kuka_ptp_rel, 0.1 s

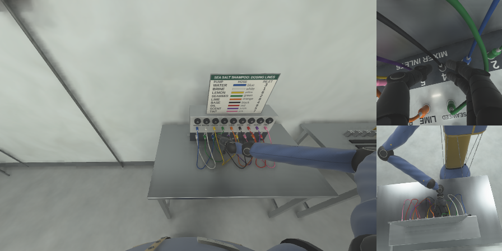R joints 57 56 -97 109 3 -55 22, 828 -302 942, 80 -4 -60, 24 94 26, 30, tips 0 -26 177, 15 25 178, -15 28 178. Torso joints 924. Base. Camera 140 -9 1745, 73 -1 -68, -1 -100 0

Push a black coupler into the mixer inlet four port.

PTP_REL {A1 -0.13, A2 0.95, A3 0.01, A4 1.26, A5 0.37, A6 -0.31, A7 -0.41}
GRIP(30.8)
